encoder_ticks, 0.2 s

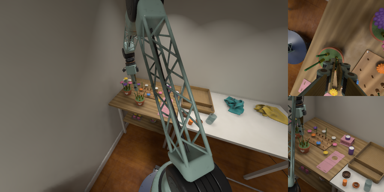R joints 8 42 89 -6 61 -66, 798 -134 172, -23 -6 -97, 86 -48 -17, 4. Torso joints 101. Base. Head -28 40. Camera 55 170 740, 68 -36 -64, -47 -88 0
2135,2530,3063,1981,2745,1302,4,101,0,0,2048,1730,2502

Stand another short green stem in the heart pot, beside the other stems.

2134,2536,3060,1977,2750,1305,0,101,0,0,2048,1730,2503
